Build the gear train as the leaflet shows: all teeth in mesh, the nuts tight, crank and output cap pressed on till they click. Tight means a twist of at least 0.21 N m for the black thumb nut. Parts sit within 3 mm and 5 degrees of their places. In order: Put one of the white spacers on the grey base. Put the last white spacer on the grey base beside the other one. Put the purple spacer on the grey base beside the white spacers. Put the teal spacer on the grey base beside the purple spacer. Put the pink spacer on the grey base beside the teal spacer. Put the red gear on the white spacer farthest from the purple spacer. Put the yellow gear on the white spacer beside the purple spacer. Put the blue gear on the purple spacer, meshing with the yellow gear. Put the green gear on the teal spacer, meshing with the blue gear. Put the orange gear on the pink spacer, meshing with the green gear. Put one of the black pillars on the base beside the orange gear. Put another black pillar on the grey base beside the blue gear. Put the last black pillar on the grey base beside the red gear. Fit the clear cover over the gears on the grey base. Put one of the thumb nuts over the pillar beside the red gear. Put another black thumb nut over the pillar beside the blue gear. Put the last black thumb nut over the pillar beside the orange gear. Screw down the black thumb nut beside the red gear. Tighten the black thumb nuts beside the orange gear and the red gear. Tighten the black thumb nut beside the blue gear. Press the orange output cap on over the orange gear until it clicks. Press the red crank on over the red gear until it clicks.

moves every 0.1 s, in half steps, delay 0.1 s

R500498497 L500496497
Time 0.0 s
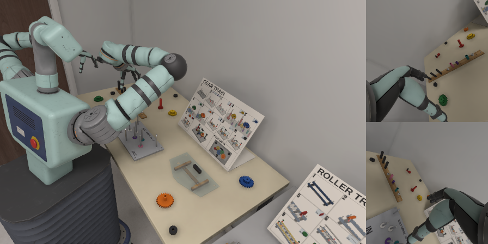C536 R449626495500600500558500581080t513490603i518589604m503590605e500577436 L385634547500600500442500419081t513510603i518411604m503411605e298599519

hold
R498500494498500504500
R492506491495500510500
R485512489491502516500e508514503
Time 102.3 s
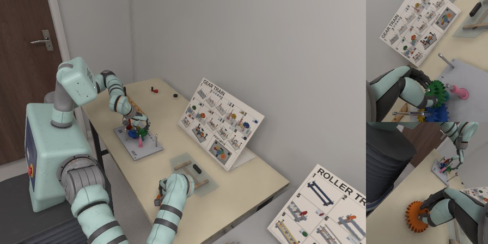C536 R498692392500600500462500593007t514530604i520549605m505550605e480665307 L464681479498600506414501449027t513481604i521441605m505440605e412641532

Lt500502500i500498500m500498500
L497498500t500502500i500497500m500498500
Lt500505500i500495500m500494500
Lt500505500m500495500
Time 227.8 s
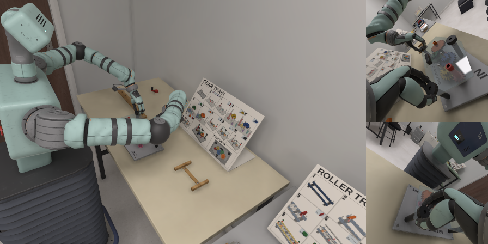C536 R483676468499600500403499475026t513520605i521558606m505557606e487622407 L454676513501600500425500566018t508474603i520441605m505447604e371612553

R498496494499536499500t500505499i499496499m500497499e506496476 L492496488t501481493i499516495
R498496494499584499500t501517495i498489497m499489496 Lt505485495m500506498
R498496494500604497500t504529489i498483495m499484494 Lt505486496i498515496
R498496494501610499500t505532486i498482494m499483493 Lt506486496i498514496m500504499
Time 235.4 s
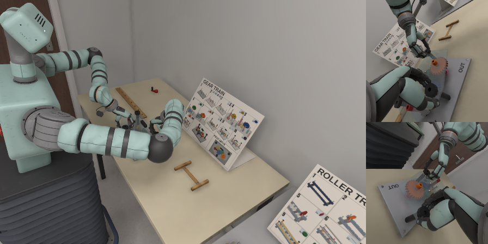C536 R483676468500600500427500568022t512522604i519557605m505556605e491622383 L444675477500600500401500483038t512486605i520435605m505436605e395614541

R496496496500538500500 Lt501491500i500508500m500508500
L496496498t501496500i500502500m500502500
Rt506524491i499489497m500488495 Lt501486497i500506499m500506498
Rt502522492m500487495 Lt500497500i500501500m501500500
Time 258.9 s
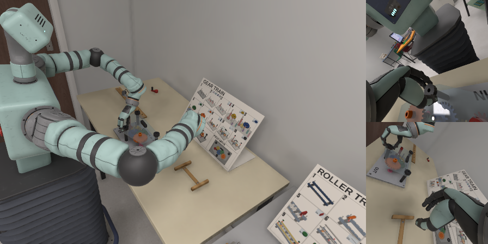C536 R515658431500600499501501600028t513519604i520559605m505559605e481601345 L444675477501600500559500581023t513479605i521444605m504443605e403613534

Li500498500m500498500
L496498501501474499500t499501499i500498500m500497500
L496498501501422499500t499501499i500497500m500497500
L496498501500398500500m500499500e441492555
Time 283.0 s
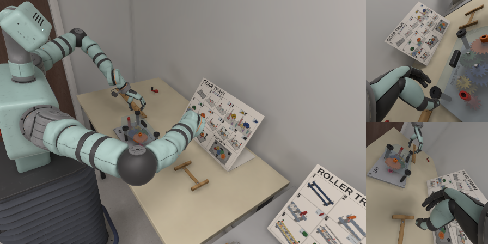C536 R515658431500600499501501600028t513519604i520559605m505559605e481601346 L453670512500600500401500483038t513486604i520436605m505436605e377594550

L499516501
L497516500
L497514500
L497510500
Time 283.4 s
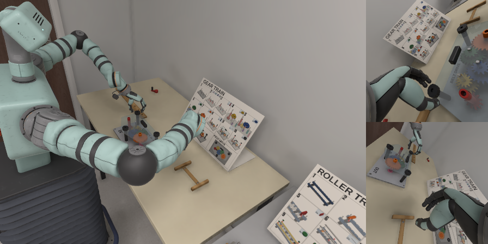C536 R515657431500600499501501600028t513519604i520559605m505559605e481601346 L453674512500600500401500483038t513486604i520436605m505436605e377597550

L497506500
L497502500
L497500500
hold
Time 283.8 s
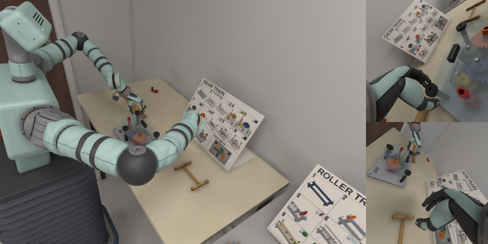C536 R515657431500600499501501600028t513519604i520559605m505559605e481601346 L453676512501600500401500483038t513486604i520436605m505436605e377598550

hold
L499498499
L499498496501498501500t500497500i500503500m500503500
L497496497501488501500t500492500i500508500m500508500
L497496500500480500500t500497500i500502500m500501500
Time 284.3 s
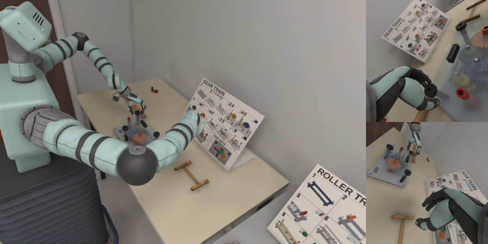C536 R515657431500600499501501600028t513519604i520559605m505559605e481601346 L453676512500600500402500481035t513485604i520437605m505437605e378598550

L499498499501486499500t501486497i499506499m500506498
L497498500501498499500t500498500i499500500m500504500
L497496500500522500500t500500501
L497496500500546500500t500494499i500504499m500503499
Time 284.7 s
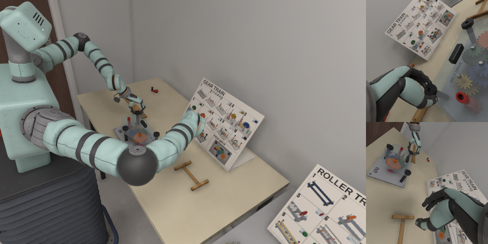C536 R515658431500600499501501600028t513519604i520559605m505559605e481601346 L453676511500600501403500476026t513479604i520440605m505442605e380599549

L497498500500556500500t501480494i499510498m500508497e486480505
L497498500499552501500m500508496
L497496500500532500500t500480493i499510497m500509496
L497496497499512499500t500478492i499512497m500510496
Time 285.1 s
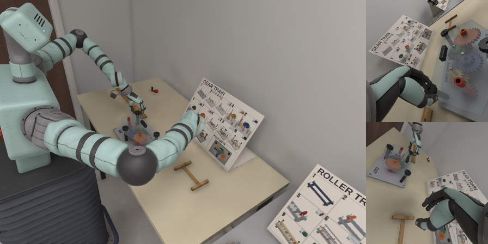C536 R515657431500600499501501600028t513519604i520559605m505559605e481601345 L453676512500600501401500515023t515477604i520441605m504443604e376595550

Lt499475490i499514496m500511496
Lt499472488i498516495m500512495
L497496497500504500500t499471487i498517495
L496496496501522501500
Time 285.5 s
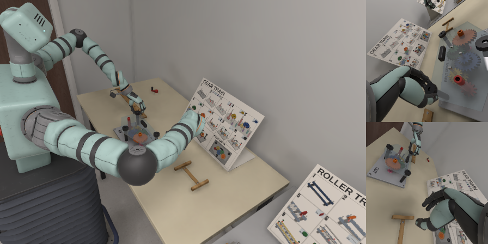C536 R515657431500600499501501600028t513519604i520559605m505559605e481601345 L453676512500600500401500516022t516476604i519441605m504444604e376595550

L496498496500542503500
L496498496500548500500
L497496497501546499500t497473488e513498494
L499496496500532500500
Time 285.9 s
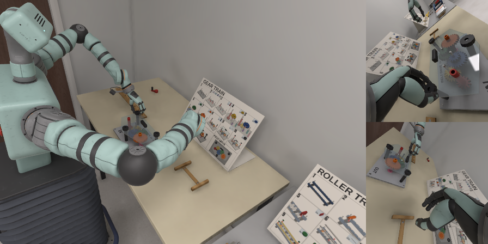C536 R515658431500600499501501600028t513519604i520559605m505559605e481601345 L453676512500600501410500544020t519475603i519441605m503444604e379588548

L498496494500516500500t492474488
hold
Lt490474488i499516495m502509496
hold
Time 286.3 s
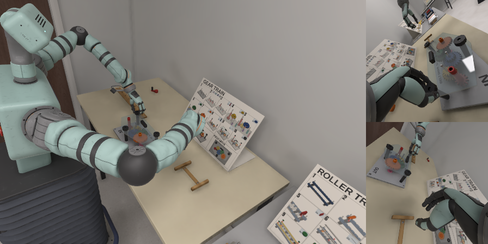C536 R515657431500600499501501600028t513519604i520559605m505559605e481601345 L454676512500600500415500552020t520475603i519441605m503445604e378591549

L496496496500520500500t489475489
L495496494500546500500
L495496494500544500500t487475489m501508497
L495496494500522500500
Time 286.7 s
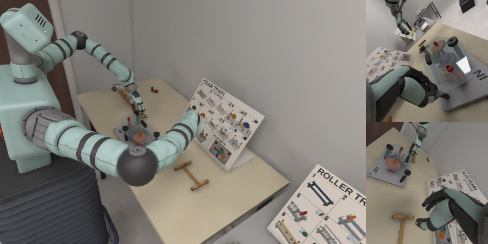C536 R515658431500600499501501600028t513519604i520559605m505559605e481601345 L454676512500600500428500569020t520476603i519441605m504445604e376600551

Lt486475489i500515496
hold
Lt490477491i500514496
Lt495490497i500506499m501504499
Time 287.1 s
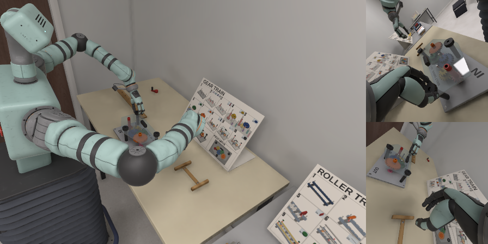C536 R515658431500600499501501600028t513519604i520559605m505559605e481601345 L454676512500600500429500571021t520476604i520441605m503445604e376600551

L495494494t501500500i499500500m500500499
Lt500501500i499499500m500499500
Lt499501500i499498500m500498500
Lt499502500i500498500m500498500
L496496498500502500500i500498500m500498500
L497488500i500500499
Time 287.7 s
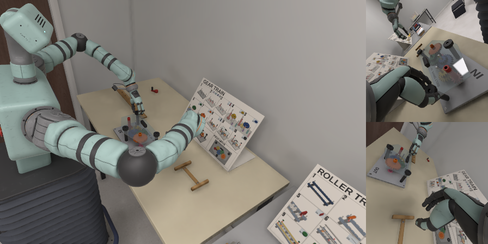C536 R514657431500600500501500600028t513519604i520559605m505559605e481601345 L453675511500600500430500572026t520479604i519439605m503442604e376600551

L497474503i500502500
L485460510t499502500i500501500m501500500
L470450524500496500500t496503500i501500500m501499500e464470508
L449460542500494500500t494503500m502498500e440474513
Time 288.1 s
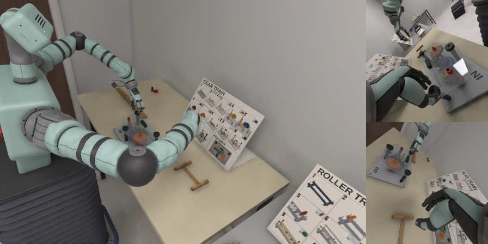C536 R515658431500600499501501600028t513519604i520559605m505559605e481601345 L452669513500600500430500572027t520480604i519439605m503441604e371596552

L433482557500492500500e425486515
L425496563499488501500t496501501m501499501
L427496565499486501500
L430496562501480501500
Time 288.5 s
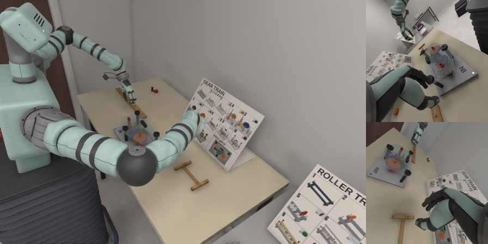C536 R514657431500600499501501600028t513519604i520559605m505559605e481601345 L437665526501600500424501566031t514483604i520439605m505439605e352593555

L434498558501472501500t499500500
L439498554500468500500
L442496552500468500500
L451496541499474501500
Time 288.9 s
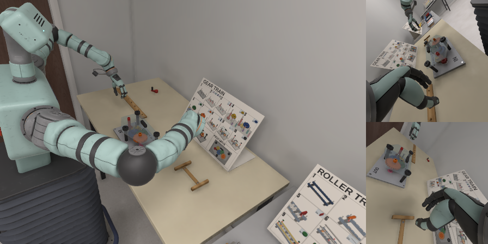C536 R514657431500600499501501600028t513519604i520559605m505559605e481601345 L423665539501600501412501548031t513483605i520439605m505439605e335591553

L464496529500482503500
L479498519501488501500
L488498511
L493496504500498500500
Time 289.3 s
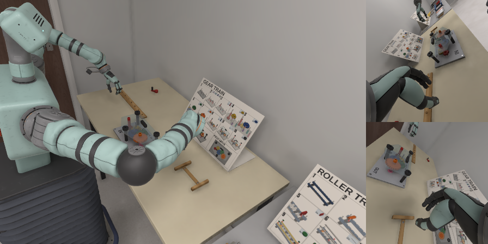C536 R514657431500600499501501600028t513519604i520559605m505559605e481601346 L416665544500600500407500536031t513483605i520439605m505439605e329590551

L496496501500498500500
hold
hold
L499498499
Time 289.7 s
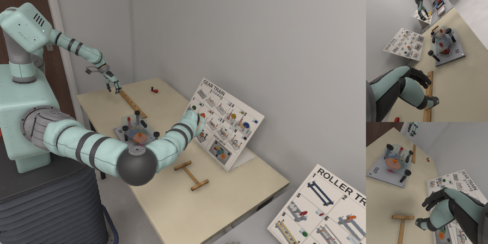C536 R514657431500600499501501600028t513519604i520559605m505559605e481601346 L415665545500600500406500535031t513483605i520439605m505439605e328590551

hold
hold
L499498496
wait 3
B500500505
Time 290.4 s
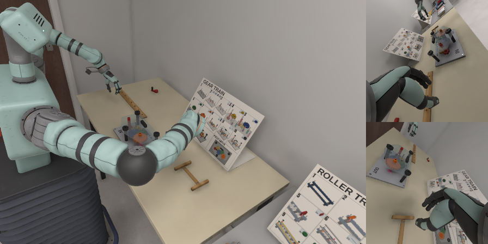C536 R514657431500600499501501600028t513519604i520559605m505559605e481601346 L415665545500600500406500535031t513483605i520439605m505439605e328590551

B501500514
B502500526
B502499538
B502499548
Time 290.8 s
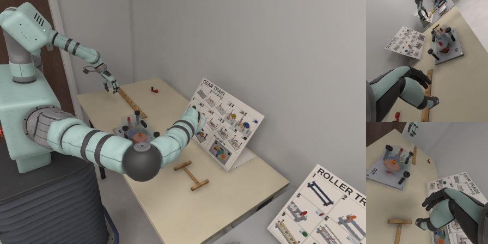C536 R514657440500600499495501600028t513519604i520559605m505559605e487601355 L409665548500600500404500530031t513483605i520439605m505439605e319590548

B503500557
B504500564
B504499569
B504499573
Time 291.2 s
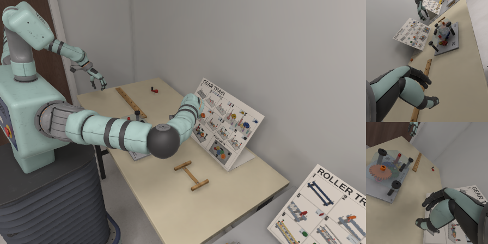C536 R510657467500600499477501597028t513519604i520559605m505559605e500601380 L386665554500600500401500512031t513483605i520439605m505439605e297590536

B504500575
B504500574
B504499570
B504499565
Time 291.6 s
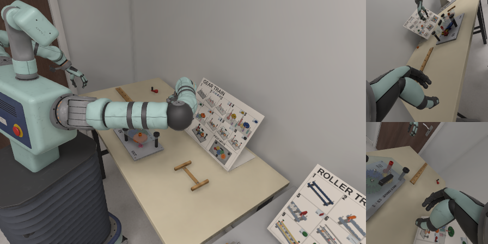C536 R499657496500600499458501591028t513519604i520559605m505559605e506601404 L361665555500600500400500491031t513483605i520439605m505439605e280590523

B503500557
B503500549
B502499539
B501499527
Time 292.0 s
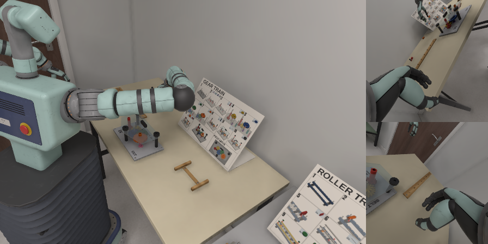C536 R485657519500600499442501582028t513519604i520559605m505559605e508601430 L338665552500600500404500474031t513483605i520439605m505439605e264590506

B501500515
hold
hold
hold
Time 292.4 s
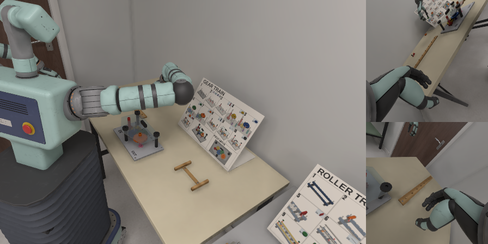C536 R480657525500600499438501578028t513519604i520559605m505559605e508601438 L331665551500600500405500468031t513483605i520439605m505439605e260590500

hold
hold
Le494518500
Le489532496
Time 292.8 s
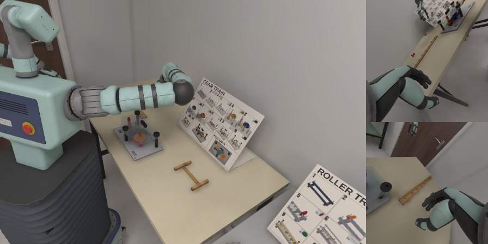C536 R480657525500600499438501578028t513519604i520559605m505559605e508601437 L332665551500600500405500468031t513483605i520439605m505439605e260590501

Le493528498
Le494528500
Le493530498
Le493534498
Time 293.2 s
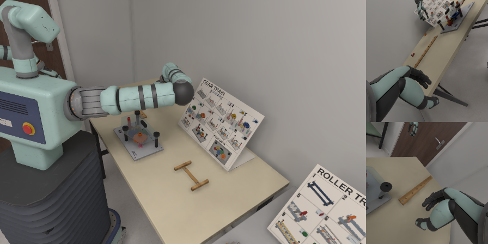C536 R480657525500600499438501578028t513519604i520559605m505559605e508601437 L332665551500600500405500468031t513483605i520439605m505439605e257598499

Le489544496
Re498498504 Le492546497
Le493550495
Le497562497
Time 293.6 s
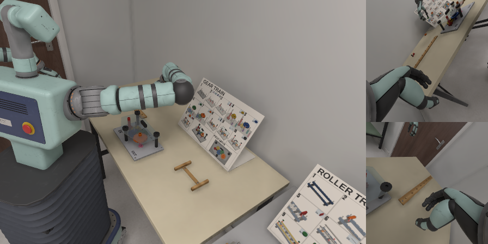C536 R480657525500600499438501578028t513519604i520559605m505559605e508601437 L332665551500600500405500468031t513483605i520439605m505439605e255607498

Le498568494
Le503576495
Le509586495
Le510568496
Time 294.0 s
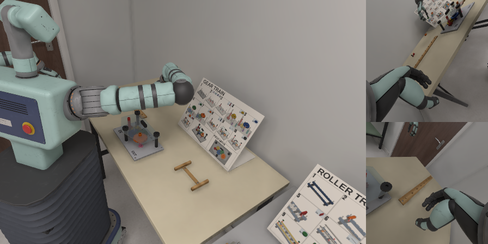C536 R480657525500600499438501578028t513519604i520559605m505559605e508601437 L331665551500600500405500468031t513483605i520439605m505439605e256624496

hold
hold
hold
hold
R500496497 L500496497
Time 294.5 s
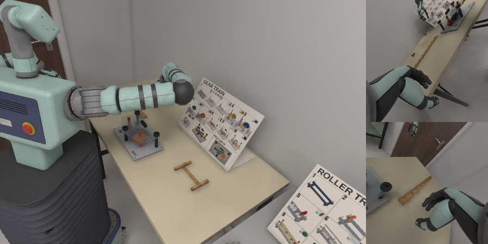C536 R480657525500600499438501578028t513519604i520559605m505559605e508601437 L332665551500600500405500468031t513483605i520439605m505439605e256627495

Re501506501 L499494499e501506504
R499494499e501512501 Le500508506
Re503516500 Le498506507
Re503516500 Le497506508
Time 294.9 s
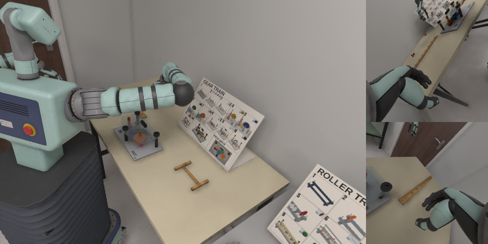C536 R480657525500600499438501579028t513519604i520559605m505559605e509603437 L331665551500600500405500468031t513483605i520439605m505439605e256628496

Re503520500 L500494497e497508508
Re503522500 Le497508508
Re503522500 Le497506508
Re503526500 Le497508508
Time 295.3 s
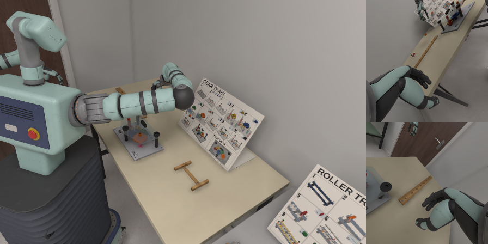C536 R480657525500600499438501578028t513519604i520559605m505559605e509606437 L332665551500600500405500468031t513483605i520439605m505439605e255629497

Re503528503 Le495508507
Re503532503 Le498510507
Re503534503 Le500512506
Re503532503 Le500516506
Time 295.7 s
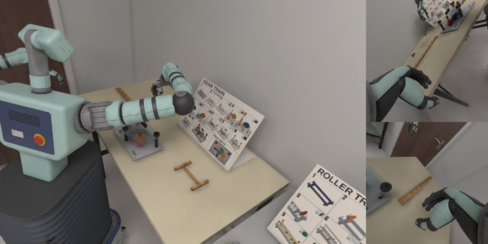C536 R480657525501600500438501579028t513519604i520559605m505559605e510614437 L332665551500600501405500468031t513483605i520439605m505439605e254631499

Re502532506 L497498497e501522507
R500498497e501530507 Le501524507
Re501526507 Le502522509
R499498499e502522509 L500500497e502520509
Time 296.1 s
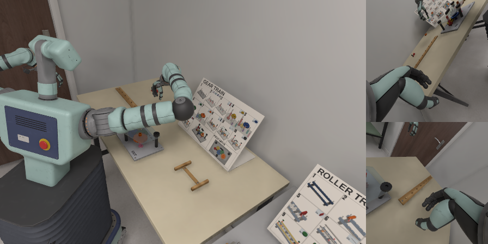C536 R480657525500600499438501579028t513519604i520559605m505559605e510619437 L332665551500600501405500468031t513483605i520439605m505439605e254635499

Re501516507 Le502512506
R500500497
hold
R499498499
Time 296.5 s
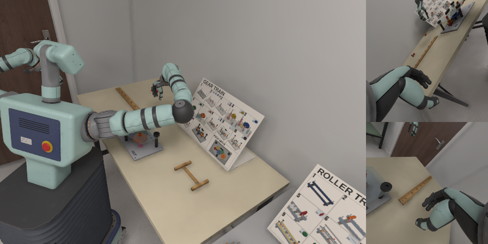C536 R480657525500600500438501579028t513519604i520559605m505559605e510622437 L332665551500600501405500468031t513483605i520439605m505439605e254639500

hold
hold
hold
R511502509500506500500t500496500i500504500m500504500
R523506520500512500500t500491500i500510500m500510500
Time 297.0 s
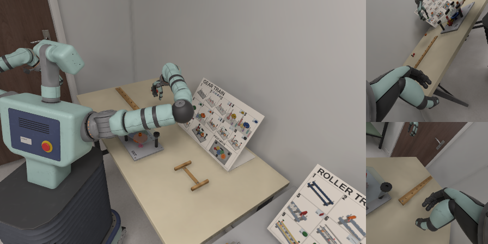C536 R480657525500600499439501579028t513519604i520559605m505560605e510622438 L332665551500600500405500468031t513483605i520439605m505439605e254639500

R537512536500520500500
R552516550500528500500
R560520559501534499500
R564520563501536499500
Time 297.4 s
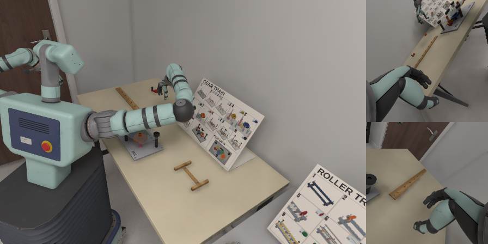C536 R490661535500600499453501588046t512510604i520569605m505569605e511625445 L332665551500600500405500468031t513483605i520439605m505439605e254639500

R567520564501536499500
R568520565503536497500
R565520565503536497500
R564520563501538499500
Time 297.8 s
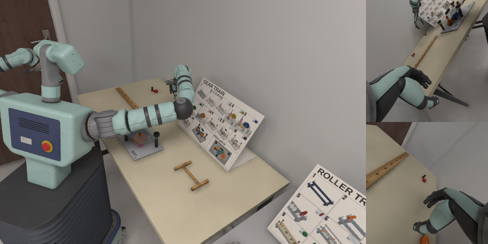C536 R503665548499600499475501597047t513510604i520569605m505569605e510629453 L332665551500600500405500468031t513483605i520439605m505439605e254639500

R559520552501538499500
R550522538502536496500
R540520521502536496500
R529518506503538497500
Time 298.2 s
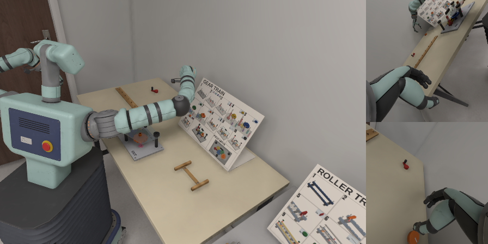C536 R517671561499600499506501600047t513510604i520569605m505569605e507633465 L332665551500600500405500468031t513483605i520439605m505439605e254639500

R524518497503538497500
R520520493501536499500
R519520488501536499500
R516520485499536499500
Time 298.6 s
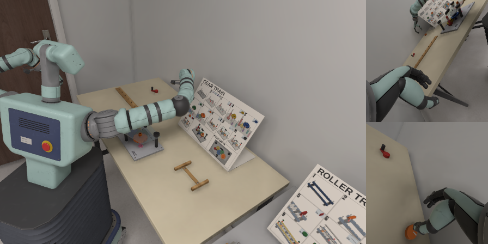C536 R521676561499600500531500595047t513510604i520569605m505569605e508633465 L332665551500600500405500468031t513483605i520439605m505439605e254639500

R514520485500536500500
R514520485501534499500
R512518487500534500500
R509516489500532500500e495498512
